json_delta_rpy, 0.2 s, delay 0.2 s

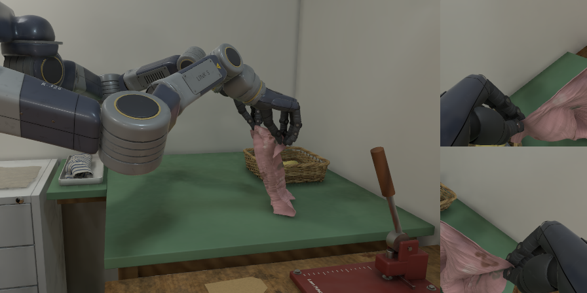R 652 141 206, 24 20 -95, 90 33 30, 0, tips 15 42 124, 22 51 126, 4 47 126, -12 46 121, -28 49 110. L 612 324 205, 30 -5 -95, -95 -6 -30, 0, tips 15 -42 125, 22 -51 126, 6 -48 125, -13 -47 122, -28 -49 110. Base. Camera 472 -776 385, 4 98 -21, 100 -4 2

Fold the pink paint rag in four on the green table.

{"right": {"position": {"x": -21.4, "y": -5.1, "z": -16.4}, "rotation": {"roll": -0.4, "pitch": 1.6, "yaw": -0.4}, "grip": 0.01}, "left": {"position": {"x": -21.7, "y": -4.6, "z": -15.1}, "rotation": {"roll": -0.1, "pitch": 1.4, "yaw": 0.0}}}
